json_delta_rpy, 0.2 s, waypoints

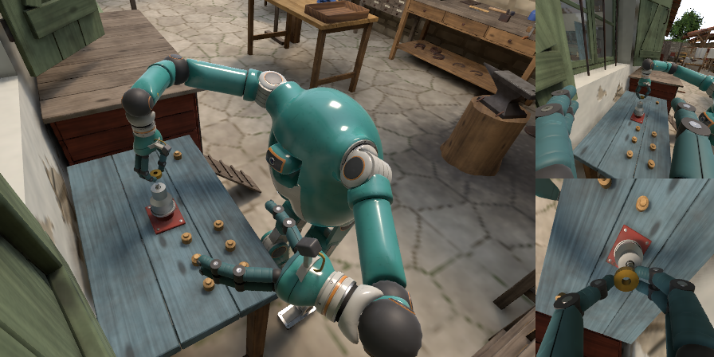R 505 -147 193, -1 1 -100, 85 52 0, 26, tips 0 -21 145, 12 22 147, -12 22 146. L 471 359 451, 35 -93 -7, -93 -36 2, 126, tips 0 75 145, 12 -74 147, -12 -74 147. Base. Camera 612 625 852, -41 -61 -68, -86 51 6

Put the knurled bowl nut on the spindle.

{"right": {"position": {"x": 5.2, "y": 7.9, "z": -11.5}, "rotation": {"roll": 0.0, "pitch": -0.5, "yaw": 13.6}, "grip": 0.09, "thumb": {"thumb_x": 0.0, "thumb_y": 8.0, "thumb_z": -2.6}, "index": {"index_x": 0.0, "index_y": -7.1, "index_z": -2.6}, "middle": {"middle_x": 0.0, "middle_y": -6.1, "middle_z": -1.8}}, "left": {"position": {"x": -1.0, "y": -0.8, "z": 0.7}, "rotation": {"roll": 0.3, "pitch": -0.2, "yaw": 0.2}}, "base": {"forward": -0.8, "left": -0.5, "turn_left": 0.0}}
